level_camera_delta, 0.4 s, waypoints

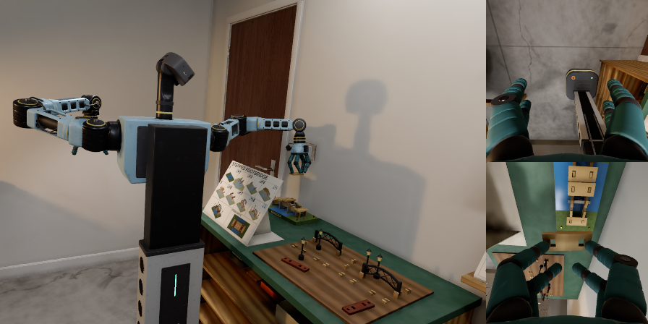R 307 309 1592, 10 98 -15, 81 1 59, 50, tips 18 -33 131, 19 34 131, -19 16 128, -19 -16 128. L -674 288 1496, 0 100 0, 86 0 51, 112, tips 19 66 131, 19 -66 131, -19 -66 131, -19 66 131. Base. Camera 567, 2 18 98, 100 -9 0

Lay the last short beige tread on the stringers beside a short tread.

R510616548501505499485t500511498i500482496m500500500r500501499 L500500500 B500500500
